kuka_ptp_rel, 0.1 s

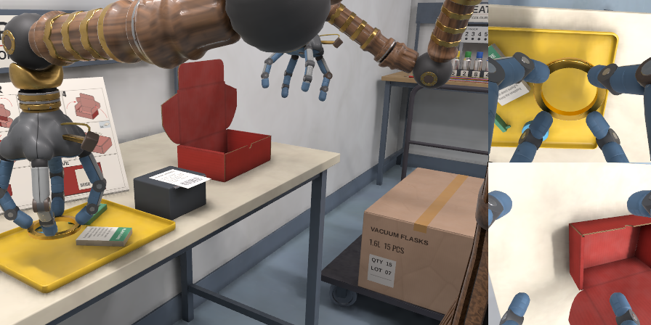R joints 65 27 -71 120 52 -116 -11, 548 -203 1059, 0 34 -94, 71 66 24, 159, tips 0 -89 179, 89 0 179, 0 89 179, -89 0 179. L joints 86 60 -94 88 60 -85 -40, 563 632 945, 0 0 -100, -71 70 0, 63, tips 0 40 177, 43 1 178, 0 -43 178, -42 -1 178. Torso joints 532. Base. Camera -103 1083 1264, 52 -80 -29, -84 -54 0

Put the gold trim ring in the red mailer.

R: PTP_REL {A1 0.00, A2 0.02, A3 0.02, A4 -0.07, A5 0.02, A6 0.03, A7 -0.05}
R: GRIP(159.1)
L: PTP_REL {A1 -0.86, A2 -0.61, A3 -0.06, A4 1.58, A5 -0.72, A6 -0.81, A7 2.29}
L: GRIP(48.1)
